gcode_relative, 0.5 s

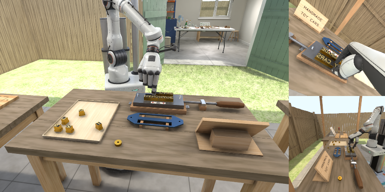R 521 158 920, 6 -3 -100, 94 -35 7, 5, tips 22 49 176, 22 86 178, 9 64 89, -14 62 79, -31 59 72. Base. Camera 1246 -40 1294, -86 17 -47, 20 98 -1

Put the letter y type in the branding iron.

G91 G1 X0.0 Y0.0 Z0.0 A0.0 B0.0 C0.0 S9.1
M100 (thumb) -0.6 -14.0 3.4
M100 (index) -1.9 13.9 3.4
